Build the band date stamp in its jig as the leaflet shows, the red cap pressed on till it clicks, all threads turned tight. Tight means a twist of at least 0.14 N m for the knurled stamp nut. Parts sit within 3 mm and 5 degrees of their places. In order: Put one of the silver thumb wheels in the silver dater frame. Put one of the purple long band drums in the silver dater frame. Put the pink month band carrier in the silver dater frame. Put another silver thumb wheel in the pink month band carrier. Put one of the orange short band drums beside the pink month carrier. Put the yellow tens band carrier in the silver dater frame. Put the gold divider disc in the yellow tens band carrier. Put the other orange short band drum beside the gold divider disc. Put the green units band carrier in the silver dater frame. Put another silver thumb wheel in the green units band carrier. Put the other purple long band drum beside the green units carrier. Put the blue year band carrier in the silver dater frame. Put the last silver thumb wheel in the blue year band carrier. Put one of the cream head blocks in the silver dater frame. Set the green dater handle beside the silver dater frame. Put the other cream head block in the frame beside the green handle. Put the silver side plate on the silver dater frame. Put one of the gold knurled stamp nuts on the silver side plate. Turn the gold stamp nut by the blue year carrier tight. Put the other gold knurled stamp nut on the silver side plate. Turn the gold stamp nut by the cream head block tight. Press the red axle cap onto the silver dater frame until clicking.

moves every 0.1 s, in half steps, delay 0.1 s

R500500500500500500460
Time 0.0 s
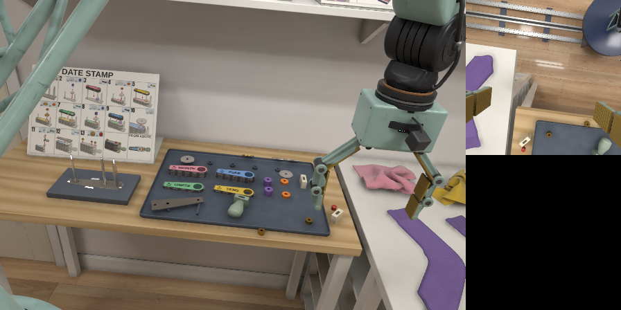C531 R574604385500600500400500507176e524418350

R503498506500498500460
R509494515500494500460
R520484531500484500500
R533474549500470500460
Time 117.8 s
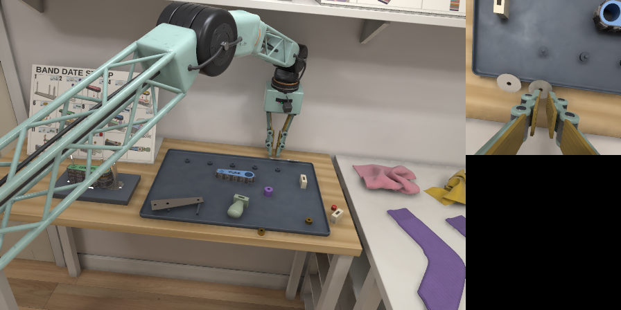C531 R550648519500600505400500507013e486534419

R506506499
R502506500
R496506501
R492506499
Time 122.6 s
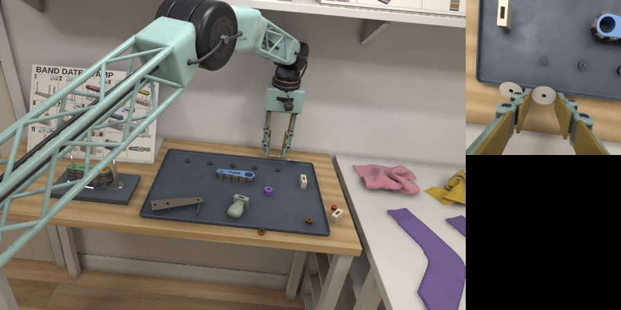C531 R552645513502600503400501509045e486528416

R538478414500516498500
R535480413499518496500
R526484416497518496500
R503488422497518494500
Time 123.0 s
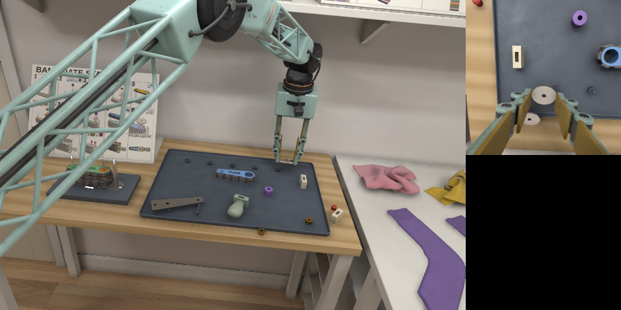C531 R559641494504600504403503522045e489512404

R479488425497520494500
R448490436497522494500
R426494446497524494500
R410496459497526492500
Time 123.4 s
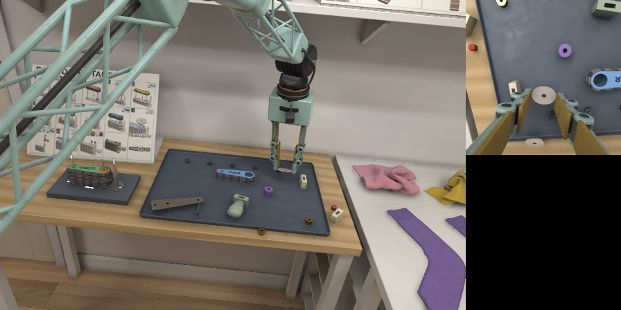C531 R550639480510599504408507538045e480494396

R401496467497528492500
R394498476497530494500
R393500480499532494500
R392502484501532494500
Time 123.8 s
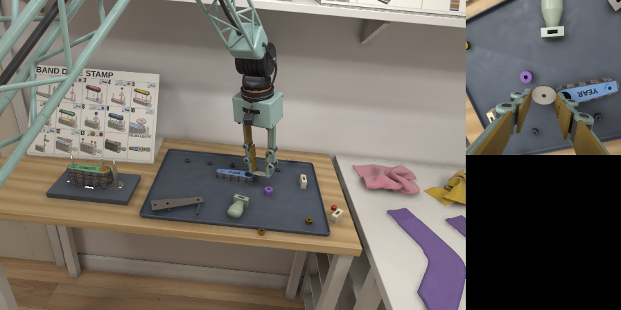C531 R528639474518598502420513558045e464482393

R392500484501532494500
R392498484501532494500
R394496484503532493500
R392494486505534493500
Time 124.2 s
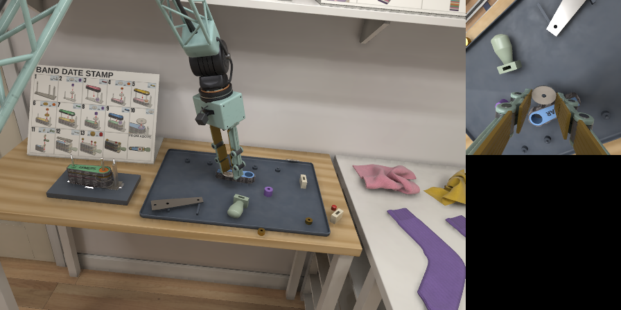C531 R507639470524597501435515574045e452476393

R394490486505534493500
R394486486505532493500
R394484486505532493500
R394480488507530493500
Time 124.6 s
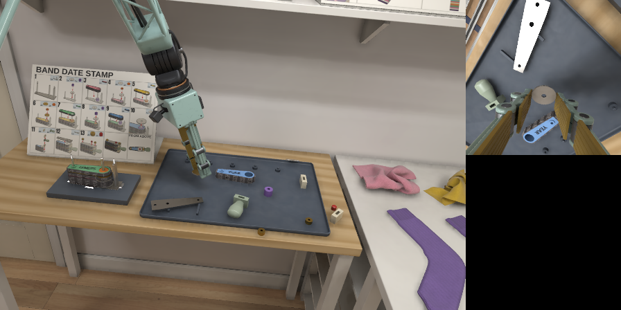C531 R484636467531595500456514589045e436469392

R394478488507530493500
R396474488507530495500
R397470490507528495500
R399466489505526495500
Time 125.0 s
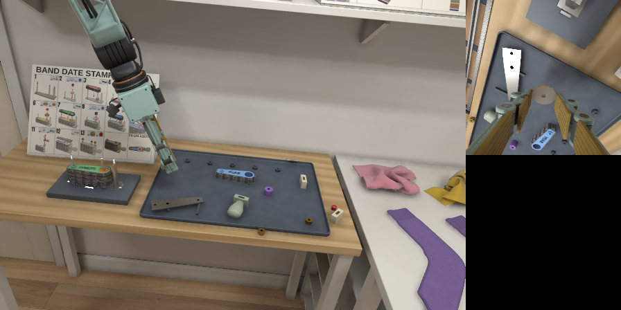C531 R459630464538592499480509598045e416463388

R399464491505524495500
R399464491505522495500
R399464491507522495500
R401468491505520495500
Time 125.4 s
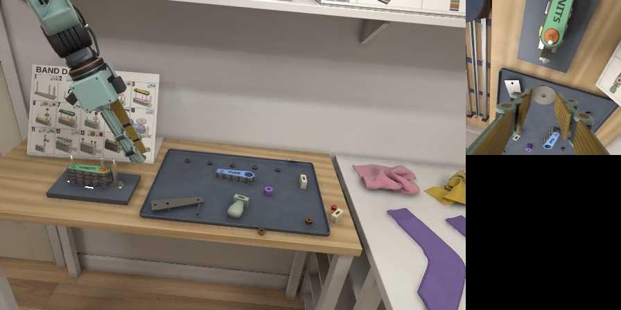C531 R437622462544590499498503600045e401459383

R407476490504516497500
R421488491502512500500
R440498494500508500500
R465510498
